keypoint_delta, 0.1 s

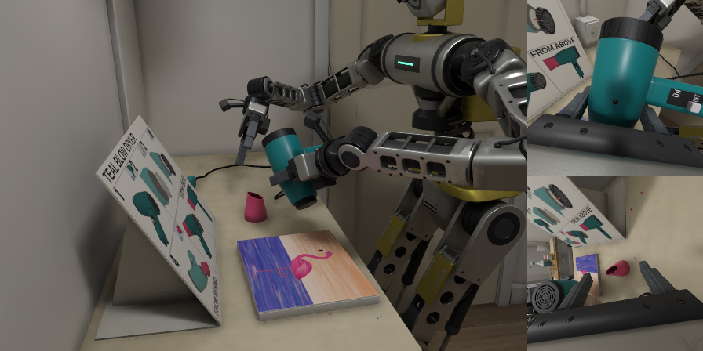R -61 310 1106, -23 67 -71, -28 66 70, 84. L 48 311 904, -53 47 70, 82 7 57, 77. Base. Camera 1248, -1 32 95, 100 4 0

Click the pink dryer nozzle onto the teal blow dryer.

R515523496519497499467477487 L500499500492499494509501506 B500500500
